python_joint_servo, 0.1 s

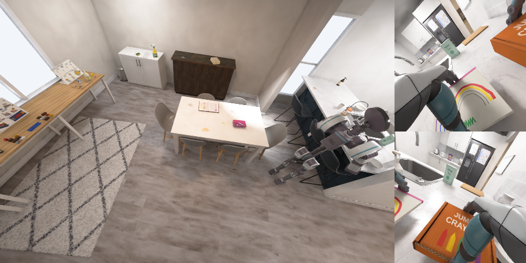R joints 41 12 -26 101 -4 -87 51, 778 -105 226, 18 10 -98, 90 -41 13, 119, tips 22 -21 148, 30 136 149, 6 135 153. L joints 53 18 -28 77 30 -63 -4, 887 143 195, 17 4 -99, -90 42 -13, 119, tips 22 26 145, 31 -138 149, 7 -138 153. Torso joints 555. Base. Camera -1908 -327 1660, 23 56 -79, 96 -27 8
right.servo_j([0.715, 0.215, -0.455, 1.755, -0.063, -1.525, 0.898])
right.gripper.move(0.119)
right.move_thumb(0.022, -0.021, 0.148)
right.move_index(0.030, 0.136, 0.149)
right.move_middle(0.006, 0.135, 0.153)
left.servo_j([0.917, 0.319, -0.486, 1.343, 0.516, -1.108, -0.067])
left.gripper.move(0.119)
left.move_thumb(0.022, 0.026, 0.145)
left.move_index(0.031, -0.138, 0.149)
left.move_middle(0.007, -0.138, 0.153)
torso.move(0.555)
base.move(0.000, 0.000, 0.000)

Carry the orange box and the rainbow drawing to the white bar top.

right.servo_j([0.716, 0.210, -0.458, 1.750, -0.067, -1.524, 0.900])
right.move_thumb(0.020, -0.010, 0.150)
right.move_index(0.030, 0.123, 0.153)
right.move_middle(0.006, 0.123, 0.155)
left.servo_j([0.918, 0.314, -0.486, 1.327, 0.512, -1.088, -0.070])
left.move_thumb(0.020, 0.017, 0.147)
left.move_index(0.030, -0.123, 0.153)
left.move_middle(0.006, -0.124, 0.154)
